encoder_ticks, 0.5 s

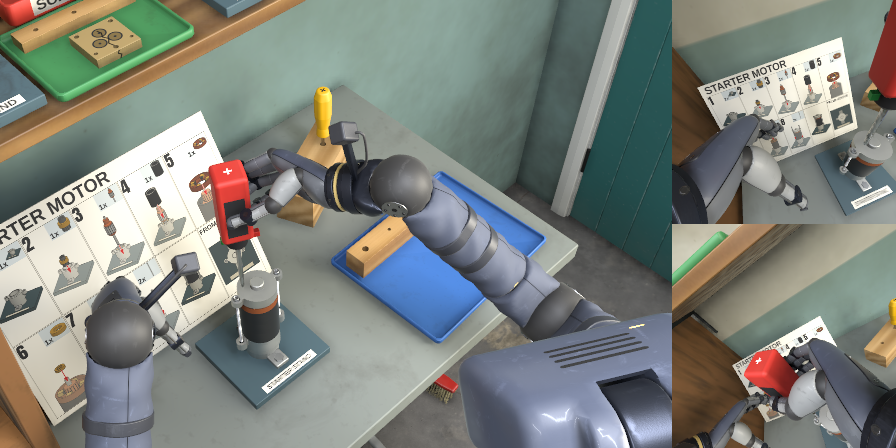R joints 55 12 -33 104 38 -70 90, 612 54 352, 14 91 -39, 98 -18 -7, 36, tips 14 18 125, 21 69 125, 5 70 125, -12 71 122, -29 66 109. L joints 41 23 -15 109 31 -97 48, 596 182 207, 9 -38 -92, -97 -24 0, 96, tips 15 12 123, 21 -106 124, 4 -106 125, -13 -107 122, -28 -104 102. Torso joints 736. Base. Camera -82 304 1145, 57 -33 -75, -49 -87 1
2673,2187,1672,3226,2486,1256,3074,36,14,18,125,21,69,125,5,70,125,-12,71,122,-29,66,109,2512,2313,1873,3293,2402,940,2596,96,15,12,123,21,-106,124,4,-106,125,-13,-107,122,-28,-104,102,736,0,0,2048

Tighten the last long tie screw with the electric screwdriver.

2673,2182,1645,3228,2466,1264,3106,22,17,52,115,21,55,121,5,58,120,-12,66,120,-28,66,109,2512,2314,1873,3294,2403,940,2596,96,15,12,123,21,-106,124,4,-106,125,-13,-107,122,-28,-104,102,736,0,0,2048
